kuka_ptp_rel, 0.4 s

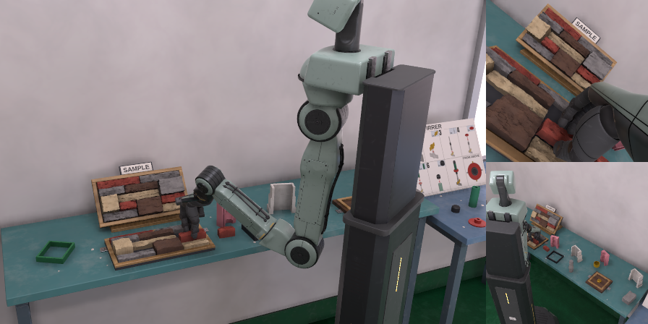R joints -15 -2 126 -25 -96 36, 510 44 855, -1 0 -100, 87 -49 -1, 22, tips 20 31 149, 31 72 150, 8 72 150, -14 51 68. Torso joints 619. Base. Camera -587 1273 1802, 54 -74 -39, -80 -59 2

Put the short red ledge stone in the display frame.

PTP_REL {A1 -0.20, A2 -0.78, A3 -0.83, A4 -0.03, A5 1.38, A6 0.83}
GRIP(7.1)
